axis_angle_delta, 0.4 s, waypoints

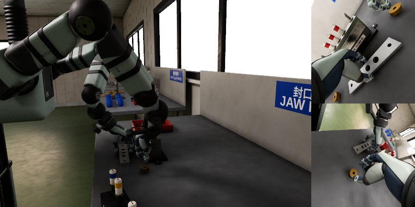R 435 -174 914, 1 1 -100, -17 99 0, 34, tips 13 16 105, 20 63 106, 6 63 105, -8 34 55. L 388 1 873, 2 2 -100, -100 5 -2, 35, tips 12 -11 105, 20 -57 105, 5 -61 105, -8 -34 55. Base. Camera 320 -897 1231, 21 96 -18, 97 -22 -3

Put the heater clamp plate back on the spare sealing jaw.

right position: 0.1 0.0 0.0; thumb: 0.0 0.0 0.0; index: 0.0 0.0 0.0; middle: 0.0 0.0 0.0; ring: 0.0 0.0 0.0
left position: 0.0 0.0 0.5; rotation: 0.17 -0.98 0.10 0.2; gripper: 1.6; thumb: 0.2 -2.0 -0.4; index: -0.1 1.2 -0.3; middle: -0.1 1.0 -0.3; ring: 0.0 0.0 -0.3
base: 0.0 0.0 0.0
